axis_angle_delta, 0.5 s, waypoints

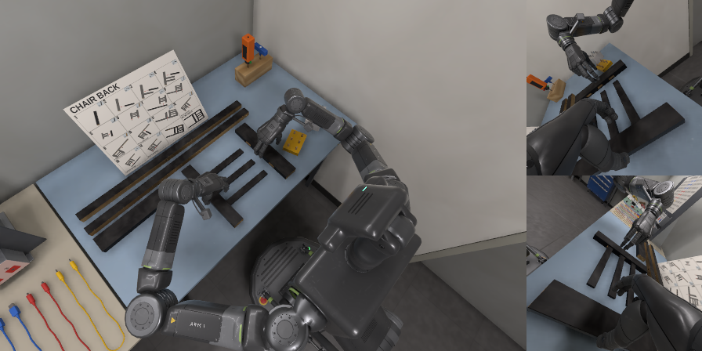R 486 -198 70, 1 1 -100, 12 99 1, 80, tips 15 -1 125, 24 94 125, 6 94 126, -10 40 66, -21 39 60. L 480 85 73, 0 0 -100, 0 100 0, 62, tips 15 -9 125, 24 -85 126, 6 -85 125, -10 -40 66, -21 -39 60. Base. Camera 175 234 930, 25 -35 -90, -71 -70 7

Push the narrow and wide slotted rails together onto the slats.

right position: -0.6 -1.1 0.1; rotation: -0.01 0.05 1.00 5.2; thumb: 0.0 0.0 0.0; index: 0.0 0.0 0.1; middle: 0.0 0.0 0.0; ring: 0.0 0.0 -0.1; little: 0.0 0.0 0.0
left position: -0.1 0.0 0.0; rotation: -0.13 -0.72 0.68 0.2; thumb: 0.0 0.1 0.0; index: 0.0 0.0 0.0; middle: 0.0 -0.1 0.0; ring: 0.0 -0.1 0.0; little: 0.0 0.0 0.0
base: 0.0 0.0 0.0
